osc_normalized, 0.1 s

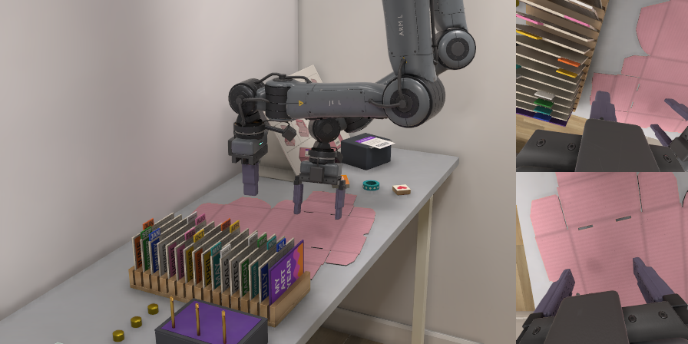R 238 9 843, 0 25 -97, 100 0 0, 94. L 334 213 969, -1 3 -100, 0 -100 -3, 0. Base. Camera -210 1592 1552, 33 -88 -34, -94 -35 -3

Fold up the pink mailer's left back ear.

[0.000, 0.000, 0.000, 0.000, 0.000, 0.000, -1.00, 0.000, 0.000, 0.000, 0.000, 0.000, 0.000, 1.00, 0.042, -0.092, 0.014]
